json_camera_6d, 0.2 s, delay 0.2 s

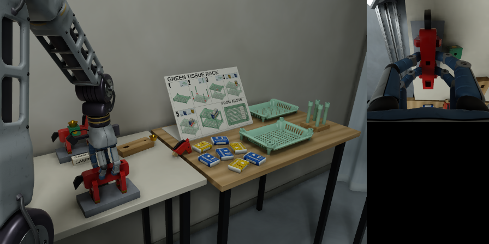R -229 142 834, 0 92 39, -58 -31 75, 20, tips 18 -17 146, 18 19 146, -18 18 146, -18 -18 145. Camera 554, 0 -93 -38
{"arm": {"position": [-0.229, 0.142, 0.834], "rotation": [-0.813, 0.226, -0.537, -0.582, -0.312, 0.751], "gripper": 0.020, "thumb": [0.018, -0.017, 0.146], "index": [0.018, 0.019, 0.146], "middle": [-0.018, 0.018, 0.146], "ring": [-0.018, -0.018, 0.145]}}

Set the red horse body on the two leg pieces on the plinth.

{"arm": {"position": [-0.229, 0.141, 0.834], "rotation": [-0.813, 0.226, -0.537, -0.582, -0.312, 0.751], "gripper": 0.022, "thumb": [0.018, -0.018, 0.146], "index": [0.018, 0.020, 0.146], "middle": [-0.018, 0.019, 0.146], "ring": [-0.018, -0.019, 0.146]}}
